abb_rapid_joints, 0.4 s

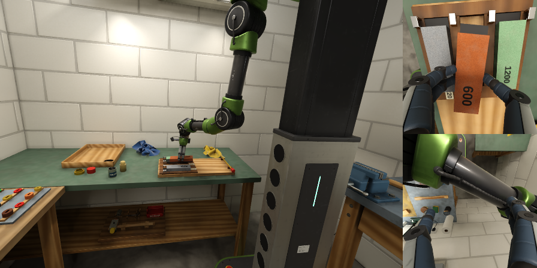R joints 27 80 135 24 113 -17, 219 -338 1589, 8 -6 -100, 99 13 7, 126, tips 0 -75 146, 12 74 147, -12 74 147. L joints 31 -1 81 26 -48 129, 464 423 848, 0 10 -99, 99 -11 -2, 44, tips 0 30 145, 12 -31 146, -12 -31 146. Torso joints 801. Base. Camera -662 494 1282, 96 -17 -23, -16 -99 6
T_ROB_R: MoveAbsJ [26.7,80.0,135.3,24.1,113.4,-16.6], vmax, fine, tool0;
T_ROB_R: g_MoveTo 126.1;
T_ROB_R: Set_thumb [0.0,-74.8,145.6];
T_ROB_R: Set_index [11.5,73.6,146.7];
T_ROB_R: Set_middle [-11.5,73.6,146.7];
T_ROB_L: MoveAbsJ [31.0,-0.7,81.0,25.7,-47.7,128.6], vmax, fine, tool0;
T_ROB_L: g_MoveTo 44.1;
T_ROB_L: Set_thumb [0.0,30.2,144.6];
T_ROB_L: Set_index [11.5,-31.0,146.0];
T_ROB_L: Set_middle [-11.5,-30.9,146.1];
Set_torso [800.9];
Set_base [0.0,0.0,0.0];

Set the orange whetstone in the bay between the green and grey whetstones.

T_ROB_R: MoveAbsJ [26.9,80.0,135.4,24.2,113.4,-16.7], vmax, fine, tool0;
T_ROB_L: MoveAbsJ [31.5,2.9,74.3,21.0,-41.8,137.6], vmax, fine, tool0;
T_ROB_L: g_MoveTo 29.5;
T_ROB_L: Set_thumb [0.0,7.4,137.6];
T_ROB_L: Set_index [11.5,-12.1,141.1];
T_ROB_L: Set_middle [-11.5,-12.0,141.2];
